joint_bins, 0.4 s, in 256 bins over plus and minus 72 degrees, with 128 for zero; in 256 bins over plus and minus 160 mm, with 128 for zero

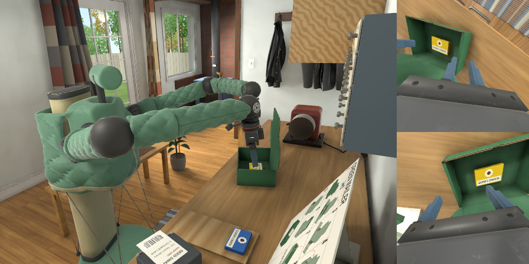R joints 117 40 -108 96 -75 81 -132, 823 -181 118, 15 4 -99, -9 100 3, 103. L joints 108 38 -95 96 -63 73 -119, 792 58 131, 3 -42 -91, -6 90 -42, 28. Torso joints 483. Base. Camera 852 -1141 570, -24 91 -34, 97 24 -4

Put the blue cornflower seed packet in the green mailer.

130 142 125 126 125 132 121 243 128 128 128 128 128 128 128 66 129 128 128 128
